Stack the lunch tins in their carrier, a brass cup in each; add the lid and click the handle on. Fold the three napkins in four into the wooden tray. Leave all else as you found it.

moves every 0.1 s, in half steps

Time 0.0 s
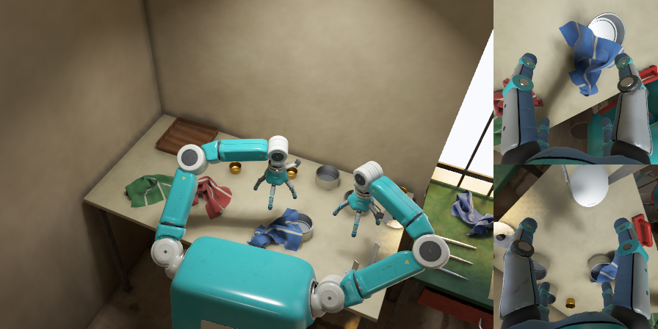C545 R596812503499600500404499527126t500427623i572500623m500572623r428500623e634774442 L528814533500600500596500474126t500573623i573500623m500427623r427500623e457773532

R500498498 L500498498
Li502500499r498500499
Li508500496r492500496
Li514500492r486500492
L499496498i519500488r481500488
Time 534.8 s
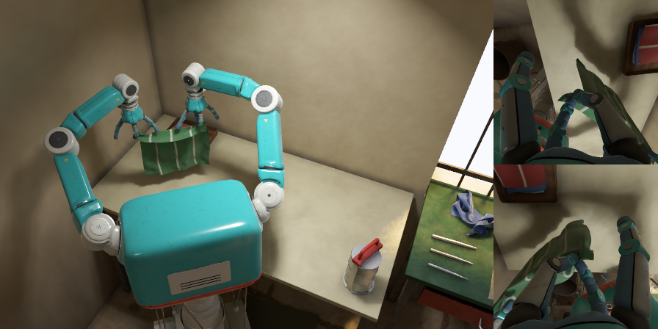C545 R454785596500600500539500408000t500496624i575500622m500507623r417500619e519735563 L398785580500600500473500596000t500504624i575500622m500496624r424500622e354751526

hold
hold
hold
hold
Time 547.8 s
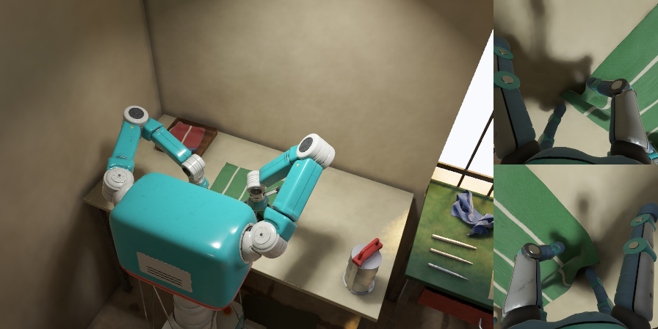C545 R514857544507598516464518409046t500470623i594500611m500530623r406500610e557751519 L455857564506599514540484590047t500530623i596500608m500470623r404500609e394782593

hold
hold
R500488500498500501500 L500488498
R500476498 L500476498498500500500
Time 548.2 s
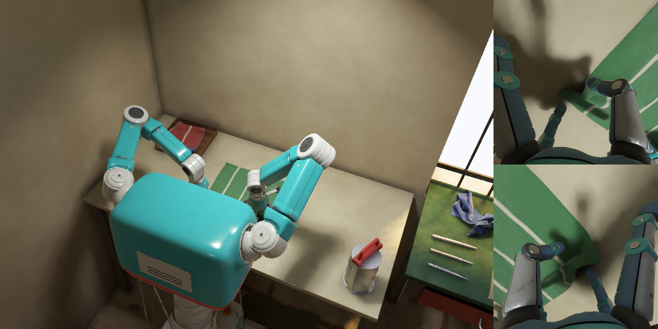C545 R514856544506599515463517408046t500470623i595500610m500530623r406500610e557750518 L455856564506599514540485590046t500530623i596500608m500471623r404500608e394782593

R500464498495500503500 L498464500496500501500
R502458499493500503500 L498458501495500503500
R507456506491500502500e507474477 L502456509495500503500
R511458513491502502500 L506456518494500501500
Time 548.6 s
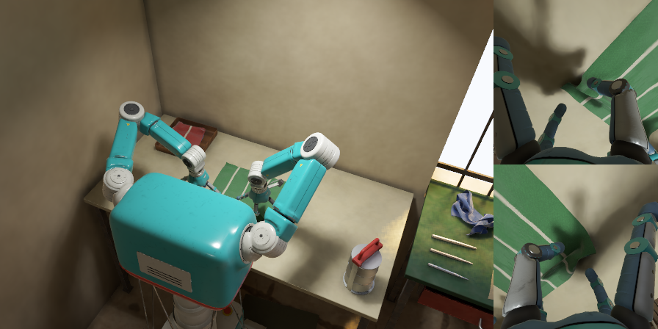C545 R515848545505599510463511408046t500470623i595500610m500530623r406500610e559745514 L456847565504599510540489591046t500530623i596500608m500471623r404500608e392777593

R513464522493502503500 L509464531494500501500
R518472529495500503500 L514474538495500503500
R519480533495500503500 L517478543497500503500
R519482533496502501500 L516482545498500501500
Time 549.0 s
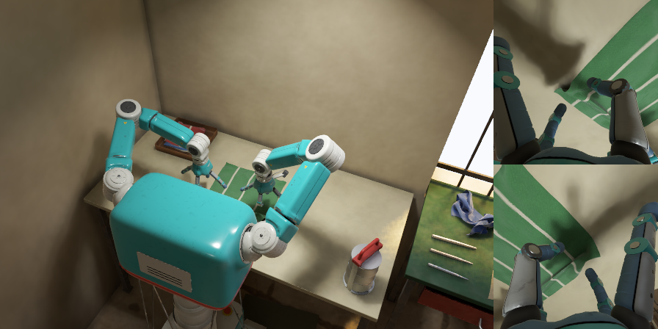C545 R519843550502600507462507408046t500470623i595500610m500530623r406500610e563745511 L458843572503600507540493591046t500530623i596500608m500471623r404500608e390774592

R519482533496502501500 L516482545496500501500e502492499
R519482533 L517482543e504490499
R521482534498502501500 L519482543498500501500
R521482534496502501500 L517482543496500501500
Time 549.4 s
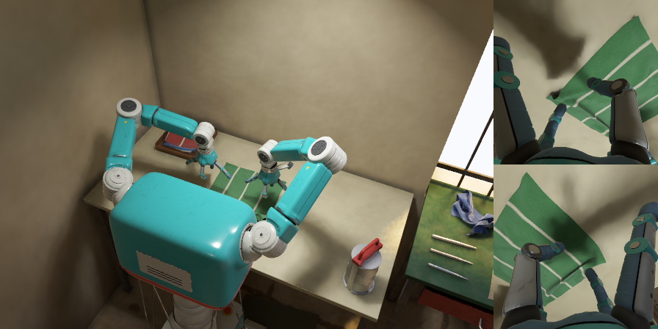C545 R524839559501600504461504408046t500470623i595500610m500530623r406500610e564747511 L463839584502600504540496592046t500530623i596500608m500471623r404500608e391772592

R520482536496502501500 L517482543496500501500
R518482535498502501500 L517482543498500501500
R518482529498502501500 L516482539498500501500
R515486524498500501500 L511486531498500501500
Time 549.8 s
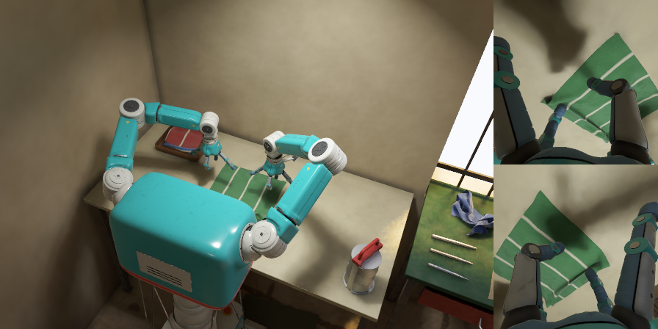C545 R528835566500600501460501408046t500470623i595500610m500530623r406500610e565749512 L466835593500600501540499592046t500530623i596500608m500471623r404500608e394772592

R510488519498500501500 L509488525
R506492512 L507490516
R503494505 L503494507500500500500
hold
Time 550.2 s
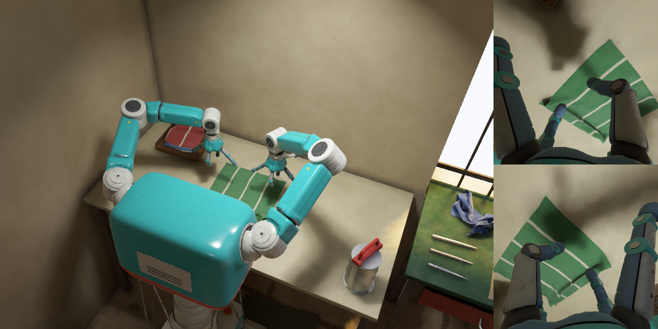C545 R529834569500600500460500408046t500470623i595500610m500530623r406500610e565750513 L467834596500600500540500592046t500530623i596500608m500471623r404500608e396772592

hold
hold
R499502496 L499502496
R497508493 L500508492
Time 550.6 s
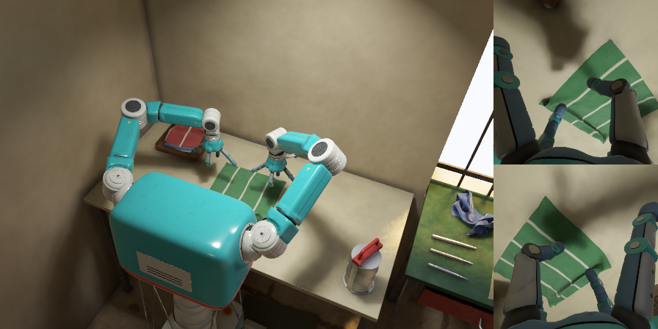C545 R529835568500600500460500408046t500470623i595500610m500530623r406500610e565750513 L467835595500600500540500592046t500530623i596500608m500471623r404500608e396773592

R496514491 L501514488
R494518490 L501518486
R494522490500498500500 L501522486500498500500
R494524488 L502524484
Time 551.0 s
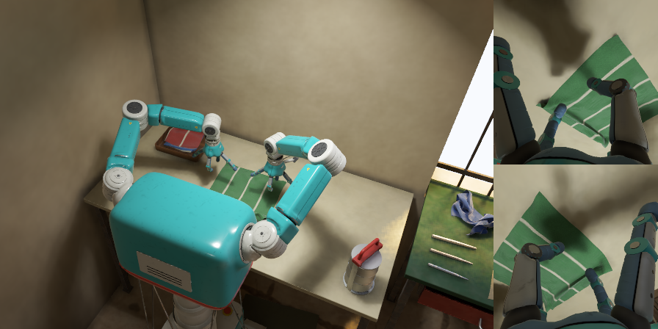C545 R528840567500600500461500408046t500470623i595500610m500530623r406500610e565752514 L468840593500600500539500592046t500530623i596500608m500471623r404500608e396775593

R494524488 L502524484
R494522488 L504522482500498500500
R497522487500498498500 L502524484
R497524487 L502524484
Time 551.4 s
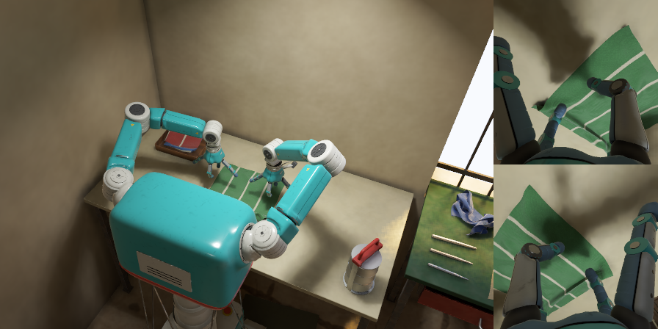C545 R527846564500600500461500408046t500470623i595500610m500530623r406500610e565754515 L468846589500600500538500592046t500530623i596500608m500471623r404500608e398778593

R494524488500498500500 L502524484
R494524488 L502524484500498500500
R494524488 L502524484
R496524489500498500500e494506507 L501524486
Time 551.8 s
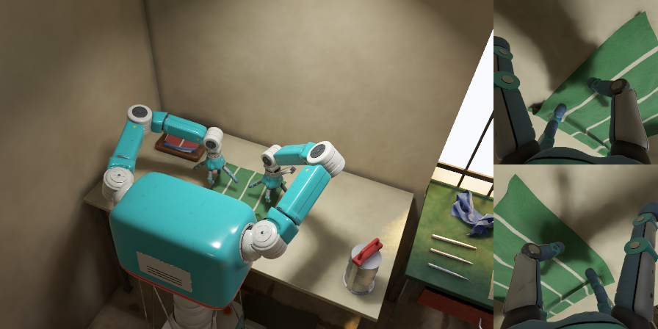C545 R526852562500600500462500407046t500470623i595500610m500530623r406500610e565756516 L469852586500600500538500593046t500530623i596500608m500471623r404500608e399781593

R497526493 L500526490
R497526495 L500526492
R499524496 L501524496
R500520498 L500520498
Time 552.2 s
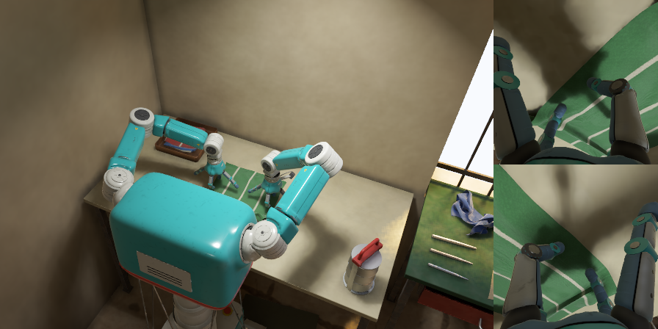C545 R526858561500600500463500407046t500470623i595500610m500530623r406500610e564759518 L469858585499600500538500593046t500530623i596500608m500471623r404500608e400785593

R500514500 L498514500
R498510500 L498508500
L500504498
L500500498
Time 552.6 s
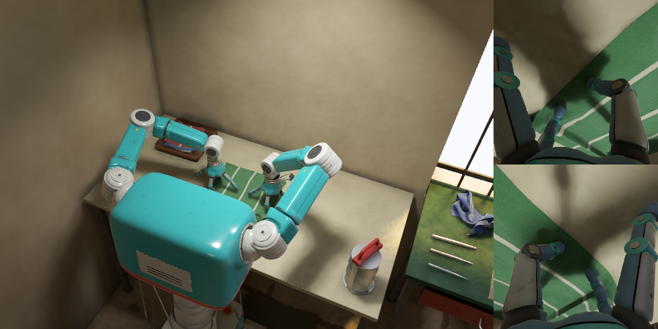C545 R526860561500600500463500407046t500470623i595500610m500530623r406500610e564761519 L469860585500600500538500593046t500530623i596500608m500471623r404500608e400786593

hold
R500496498
hold
R500500498 L499500498
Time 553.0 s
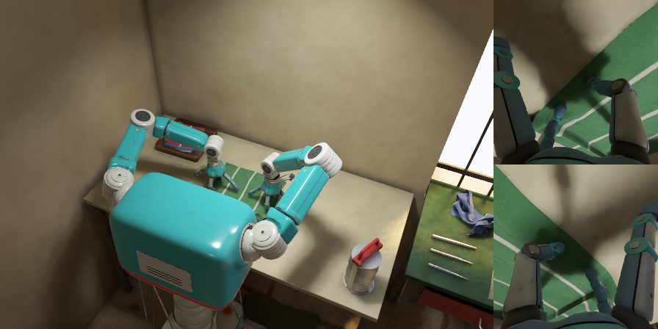C545 R526860561500600500463500407046t500470623i595500610m500530623r406500610e564761519 L469860585500600500538500593046t500530623i596500608m500471623r404500608e401786593

R500502500 L499502498
R498504500 L499504498
R499504498 L500504500
R499504498 L500504500
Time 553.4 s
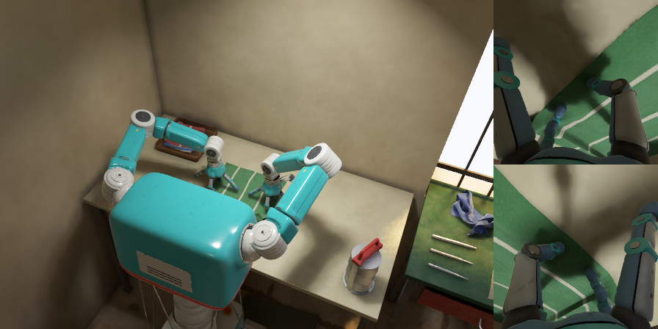C545 R526861561500600500463500407046t500470623i595500610m500530623r406500610e564761519 L469861585500600500538500593046t500530623i596500608m500471623r404500608e401787593

R500504498
R500506500 Lm500499500
hold
hold
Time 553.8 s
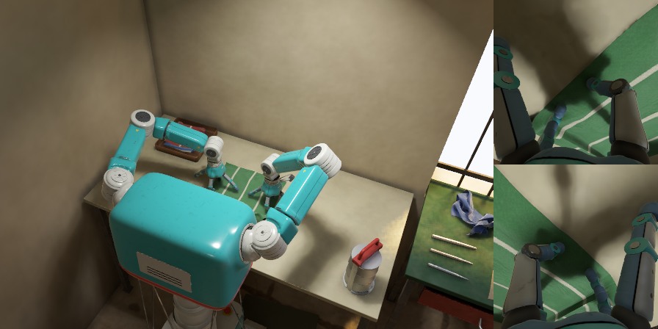C545 R526861561500600500463500407046t500470623i595500610m500530623r406500610e564762519 L469861585500600500538500593046t500529623i596500608m500470623r404500608e401787593

R500504498i501500499m500499500r498500498 L499504498
Rt500504499m500494499r499500499
Rt500507498i498500502m500489497r502500502
Rt500508498i495500504m500489497r505500504
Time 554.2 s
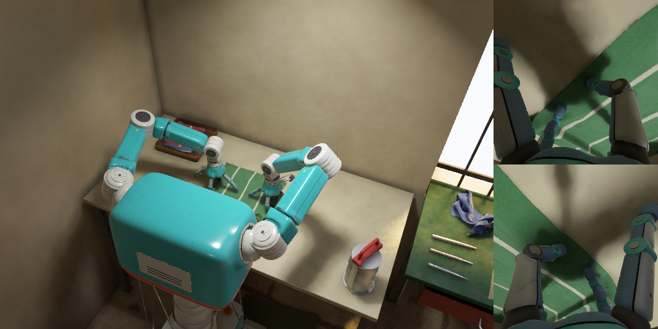C545 R526862561500600500463500407035t500475621i593500611m500523621r407500612e564762519 L469861585500600500538500593046t500530623i596500608m500471623r404500608e401787593

Rt500505499i494500505m500493498r506500504 Lm500499501
Rt500502500m500499500
Rt500500501m500501501r504500502
R499500498500500500500i499500500m500502502r504500503
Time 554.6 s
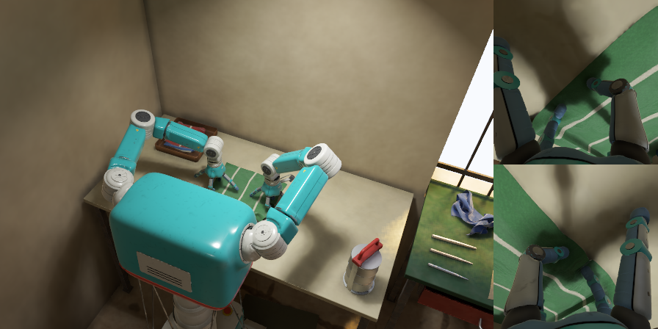C545 R526862561500600500463500407028t500478621i588500615m500520621r414500616e564762520 L469861585500600500538500593046t500530623i596500608m500471623r404500608e401787593

Rt500502500i502500499m500498500r501500501 Lt500495500m500504500
R499502498t500509497m500487495r501500501
Rt500517492i502500499m500477487r502500501 Lt500495500m500504500
R500504498t500517491i499500500m500477486r503500502 Lt500495500m500504500
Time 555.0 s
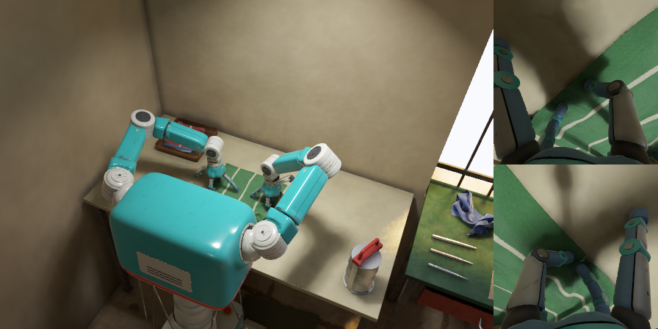C545 R526862561500600500463500407001t500490616i588500615m500505614r416500618e564762520 L469861585500600500538500593037t500525623i596500608m500474623r404500608e401787593

Rt500512494i498500501m500484491r504500502 Lt500496500m500504500
Rt500508497i497500502m500490495r505500503 Lt500496500
R500500498i494500503m500489495 Lt500496500m500504500
R500504498t500511495m500488493r505500502 Lt500496501
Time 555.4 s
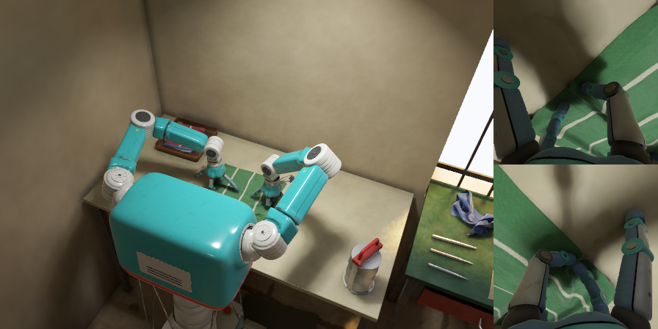C545 R526863561500600500463500407000t500491618i583500618m500503614r418500619e564762520 L469861585500600500538500593028t500520623i596500608m500478622r404500608e401787593

Rt500512494m500486492r504500502 Lt500496501m500503501
R500504498t500514493i495500503m500485492 L498504500t500496501m500503501
Rt500515493i495500502m500484491r505500502 Lt500496500m500504500
Rt500516492m500483490 Lt500495500m500505500
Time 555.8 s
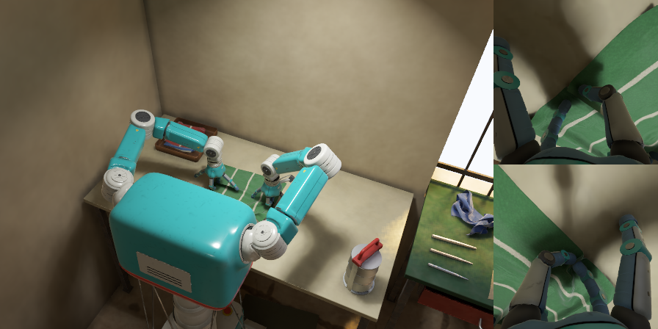C545 R526862561500600501463501407000t500492620i577500621m500504616r422500621e564762520 L469861585500600500538500593019t500514623i596500608m500482623r404500608e401787593

R500506498t500516490m500481488 Lt500495500m500505500
R501506496t500517489r502500501 Lt500496500
R501506496t500517489m500480486 Lt500496500m500504500
R501504496 Lt500496500m500505500
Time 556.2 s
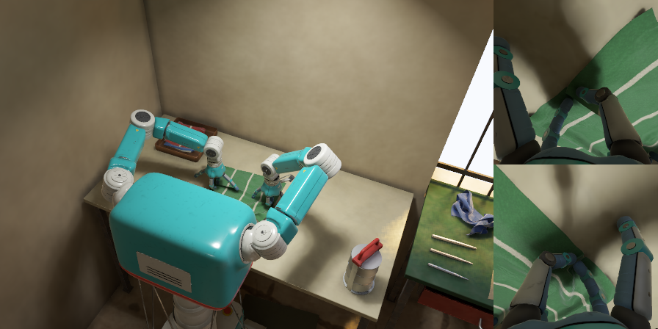C545 R526862561500600501463500407000t500492621i575500621m500504618r424500621e564762520 L469861585500600500538500593011t500510623i596500608m500485623r404500608e401787593

Lt500501500
Rm500479485 Lt500494497i499500501m500509496r501500501
L500504500t500485491i497500503m500521487r503500503
Lt500478486i495500504m500529479r505500504
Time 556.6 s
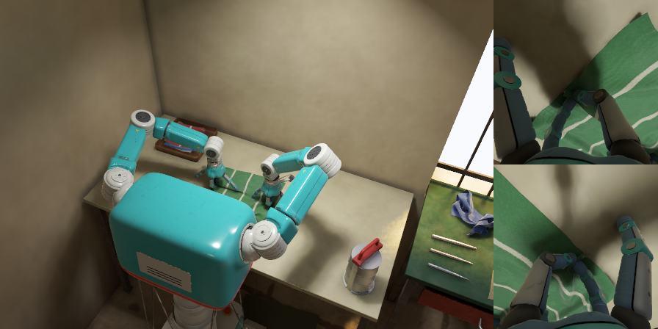C545 R526862561500600500463500407000t500492621i575500621m500504618r424500621e564762519 L469861585500600500538500593000t500504621i595500610m500492620r405500610e401787593

Li495500504r505500504
R502504499 L499500498t500483488i495500504r505500504
L499502498i495500504r505500504
Li494500504r505500504
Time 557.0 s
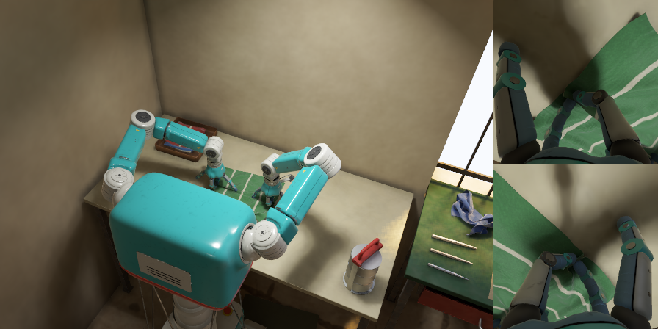C545 R526862561500600500463500407000t500492621i575500621m500504618r424500622e564762519 L469862585500600500538500593000t500504621i589500614m500492620r411500614e401787593

L500504500i494500504r506500504
Li494500504r506500504
Li494500503r506500504
L499504498i494500503r506500503
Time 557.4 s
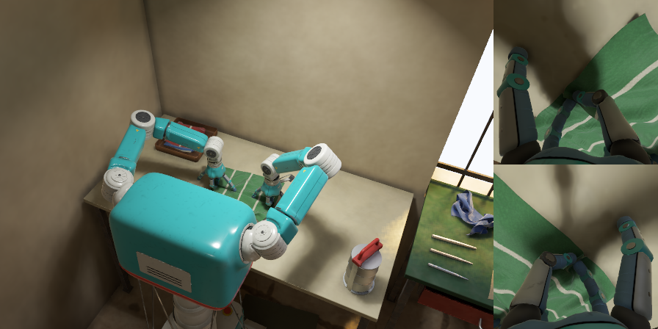C545 R526862561500600500463500407000t500492621i575500621m500504618r424500622e564762520 L469862585500600500538500593000t500503621i581500619m500492620r416500618e401787593

Li495500503r505500503
Li495500502
Li496500502r504500502
hold
hold
